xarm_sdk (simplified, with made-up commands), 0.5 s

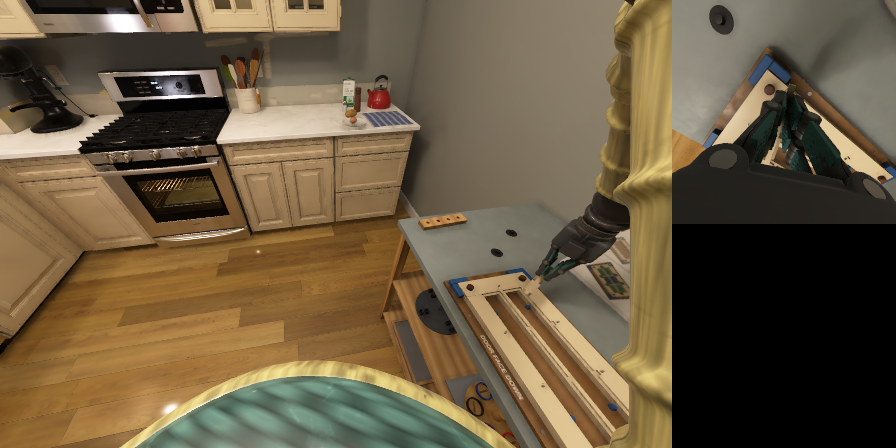R 651 -404 116, 1 0 -100, -61 -79 -1, 7. Base. Camera 129 26 618, 69 23 -68, 32 -95 0
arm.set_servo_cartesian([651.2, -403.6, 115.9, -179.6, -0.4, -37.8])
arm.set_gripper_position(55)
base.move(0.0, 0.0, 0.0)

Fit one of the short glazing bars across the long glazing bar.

arm.set_servo_cartesian([541.2, -402.3, 89.2, -179.9, 0.3, -60.9])
arm.set_gripper_position(0)
